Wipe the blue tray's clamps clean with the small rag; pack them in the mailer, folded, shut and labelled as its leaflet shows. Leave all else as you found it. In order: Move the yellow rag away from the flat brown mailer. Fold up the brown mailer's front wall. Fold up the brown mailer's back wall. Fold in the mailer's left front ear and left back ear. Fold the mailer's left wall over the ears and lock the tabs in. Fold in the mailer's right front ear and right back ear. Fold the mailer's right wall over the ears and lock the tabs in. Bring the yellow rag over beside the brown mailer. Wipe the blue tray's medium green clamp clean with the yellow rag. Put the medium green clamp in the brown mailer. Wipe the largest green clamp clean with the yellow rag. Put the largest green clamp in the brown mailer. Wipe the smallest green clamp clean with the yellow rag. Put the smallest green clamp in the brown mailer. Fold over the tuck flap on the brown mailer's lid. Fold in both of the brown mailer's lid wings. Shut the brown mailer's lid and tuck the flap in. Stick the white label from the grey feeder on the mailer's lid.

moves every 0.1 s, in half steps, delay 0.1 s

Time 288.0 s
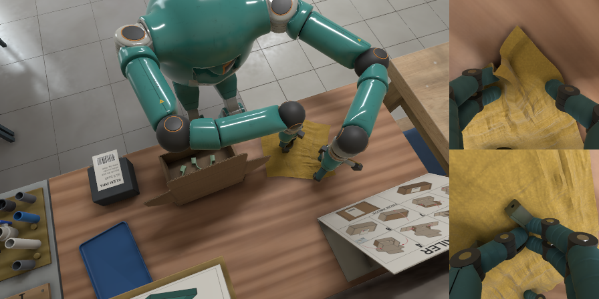C569 R555710346522596515557475578000t500495644i512507646m488508646e471648318 L582709319500600500450500413045t500531644i512470645m488468645e611663386

R457508534t500518489i500483491m500482491
Rt500517490
R496506502
hold
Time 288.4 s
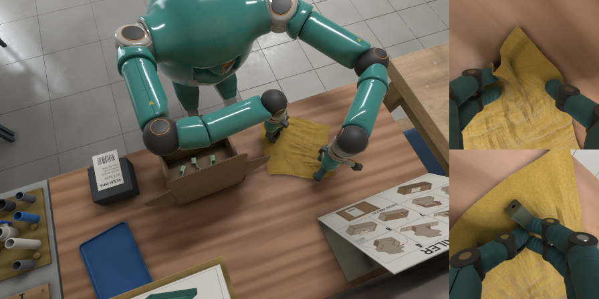C569 R546710354522596515557475578000t500496643i512507646m488508646e465647316 L582709319500600500450500413045t500530644i512470645m488468645e612663386

hold
hold
hold
R509494505503502496500
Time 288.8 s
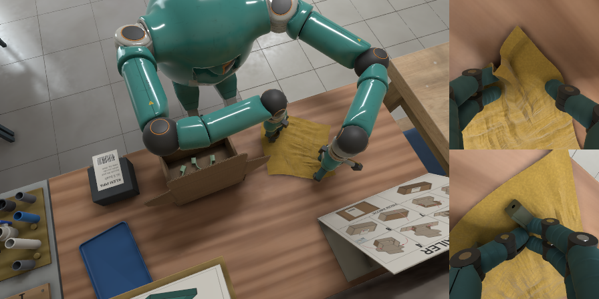C569 R546710354521596515557475578000t500496643i512507646m488508646e465647316 L582709319500600500450500413045t500530644i512470645m488468645e611663386

R520480504507504492500
R538478482509504487500t500515492i500486493m500483492
R553486454510506484500t500511495i500489495m500487494
R561502442512506483500
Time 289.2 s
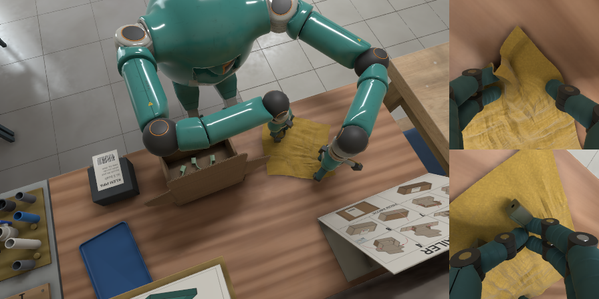C569 R551706352529594519557467575000t500495643i512507646m488508646e465648316 L582709319500600500450500413045t500530644i512470645m488468645e611663386

R559518442513506485500
R535526463506504490500t500514493i500487494m500485493
R509524491t500513493i500488494m500486493
R475516521t500512494i500489495m500487494
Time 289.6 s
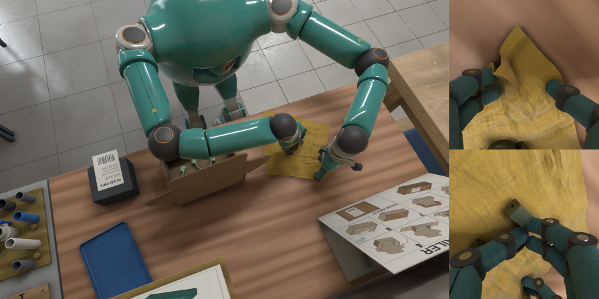C569 R561709343538589524556457571000t500495644i512507646m488508646e466655316 L582709319500600500450500413045t500530644i512470645m488468645e611663386

R449508545t500511494
R436506556t500513493i500487493m500484492
R440504554503500501500t500515492i500485493m500482492
R465492533t500517490i500484491m500481490e477482494
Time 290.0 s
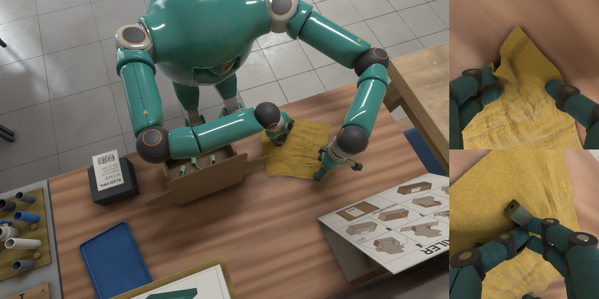C569 R550710353539589523556457571000t500495643i512507646m488509646e459654313 L582709319500600500450500413045t500530644i512470645m488468645e611663386

R497480504504500498500
R531478472505500496500t500515492i500486493m500483491
R551486450505498496500t500511495i500489495m500486494
R562504441505498496500
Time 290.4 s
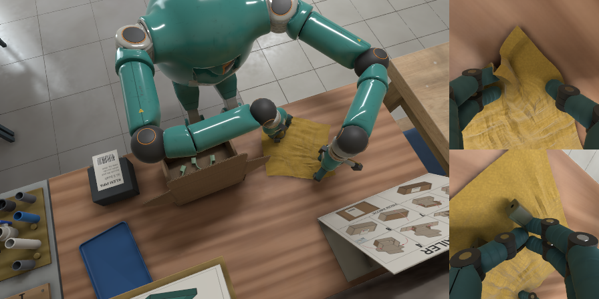C569 R551706352540588525555455570000t500495643i512506646m488508646e457652313 L582709319500600500450500413045t500530644i512470645m488468645e612663386

R561518443505500493500m500487494
R538526464t500513493m500486493
R508526489t500512494m500487494
R475516521
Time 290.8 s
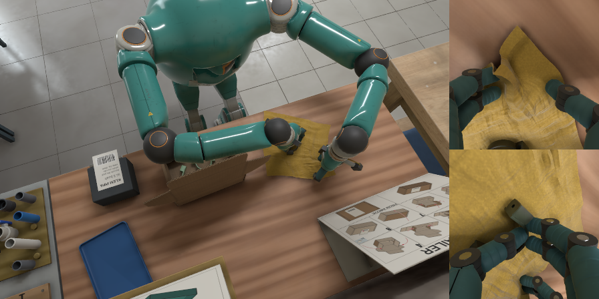C569 R561709343543586528553451569000t500495644i512507646m488508646e462657314 L582709319500600500450500413045t500530644i512470645m488468645e612663386

R449508545m500486493
R435508558t500513494i500487494m500483492
R439506557t500515492i500485493m500481491
R461506534t500517490i500483491m500480489
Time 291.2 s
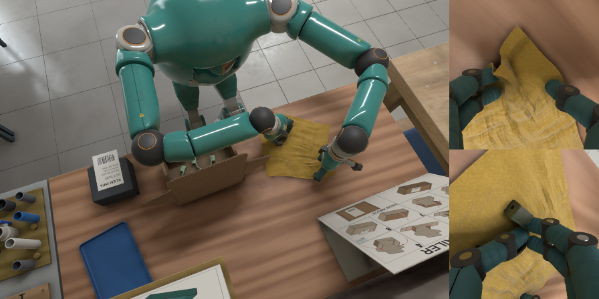C569 R550710353544586527553451569000t500496643i512507646m488509647e456657312 L582709319500600500450500413045t500530644i512470645m488468645e612663386

R486506511
Rt500516491
hold
R501504497
R504492494499500503500
